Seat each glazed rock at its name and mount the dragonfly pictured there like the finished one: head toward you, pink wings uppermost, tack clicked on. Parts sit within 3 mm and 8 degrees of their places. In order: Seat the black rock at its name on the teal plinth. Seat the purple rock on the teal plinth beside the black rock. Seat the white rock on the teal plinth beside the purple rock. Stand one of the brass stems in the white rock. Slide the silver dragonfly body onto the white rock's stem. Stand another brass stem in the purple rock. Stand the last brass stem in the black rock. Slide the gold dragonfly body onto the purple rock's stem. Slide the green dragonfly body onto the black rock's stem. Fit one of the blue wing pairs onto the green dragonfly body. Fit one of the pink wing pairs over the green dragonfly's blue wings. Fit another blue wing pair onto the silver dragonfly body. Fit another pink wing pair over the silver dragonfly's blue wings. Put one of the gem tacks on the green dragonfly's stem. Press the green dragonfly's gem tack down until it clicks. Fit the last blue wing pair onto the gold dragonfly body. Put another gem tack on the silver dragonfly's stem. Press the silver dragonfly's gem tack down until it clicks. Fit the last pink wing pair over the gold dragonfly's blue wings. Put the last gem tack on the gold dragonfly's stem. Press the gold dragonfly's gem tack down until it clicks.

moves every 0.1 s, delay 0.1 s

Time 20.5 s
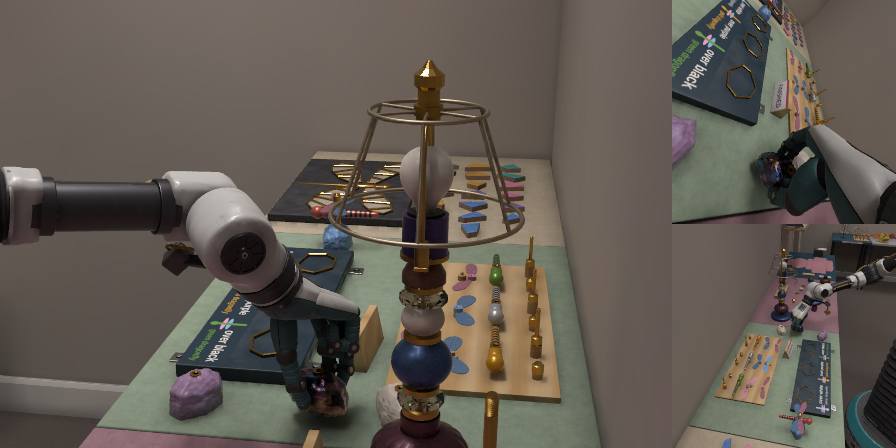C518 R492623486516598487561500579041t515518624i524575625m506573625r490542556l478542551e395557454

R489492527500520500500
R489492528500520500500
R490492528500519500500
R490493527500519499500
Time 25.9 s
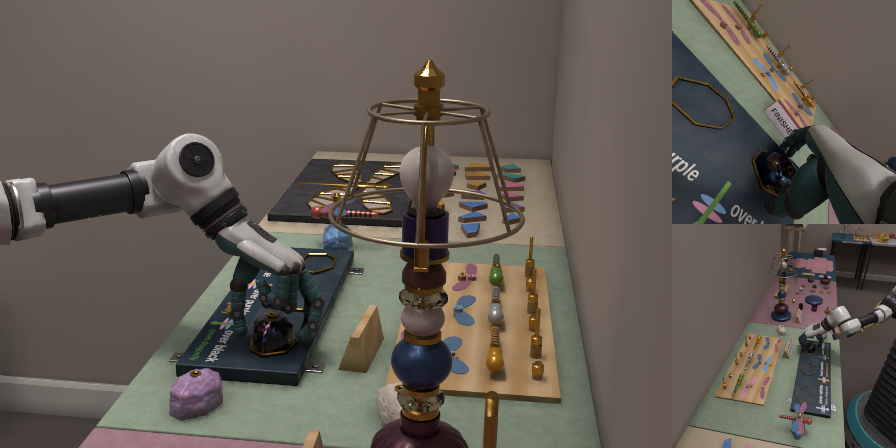C518 R478623524498598481600500492066t515507624i524587626m506587626r490540566l479539559e381576502

R491475487502506499500
R485478477504510499500
R480482469505514499500
R477489463506516499500
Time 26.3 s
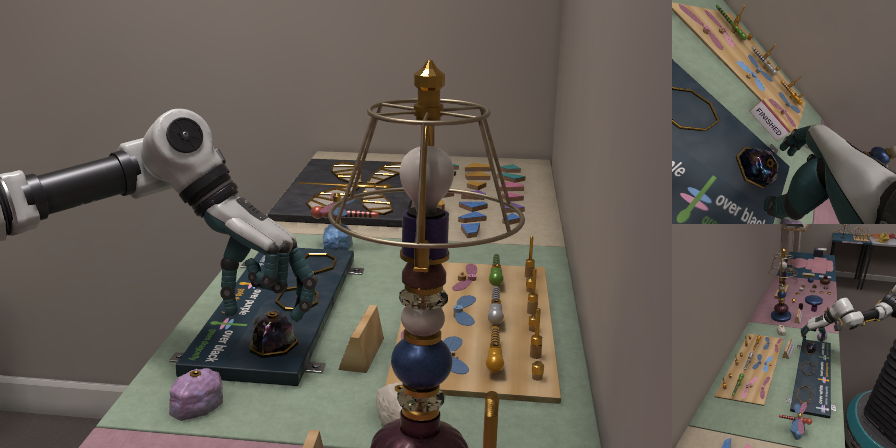C518 R474614518498599485598499482067t515506624i524588626m506588626r490540566l479539559e377577494

R477493463506517499500
R477498463506517498500
R477502464506517498500
R479507468505515498500
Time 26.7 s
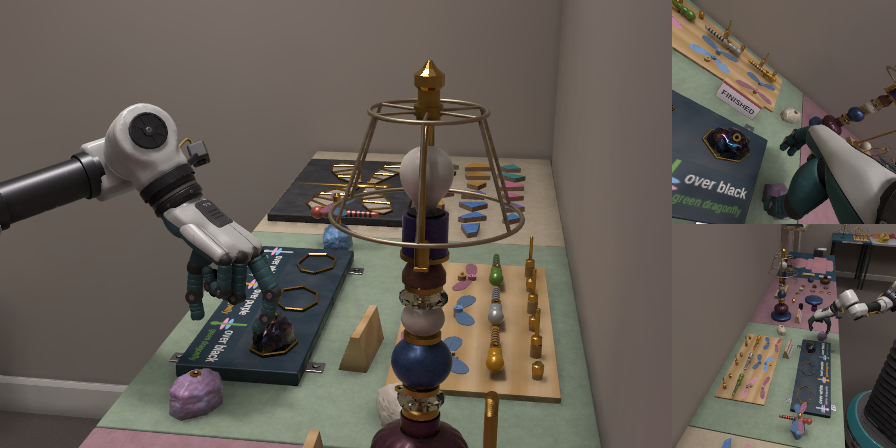C518 R464612502498600495591500459067t515506624i524588626m506588626r490540566l479539559e371576476

R483509475503512498500
R488511483502508499500
R493512491501504499500
R498508497
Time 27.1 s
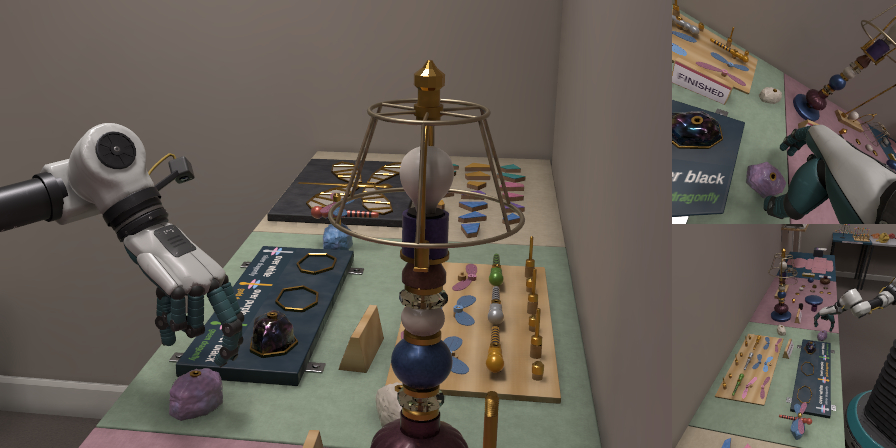C518 R458616493500600500584500445067t515506624i524588626m506588626r490540566l479539559e366574468

hold
R500499501
hold
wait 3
R500499502
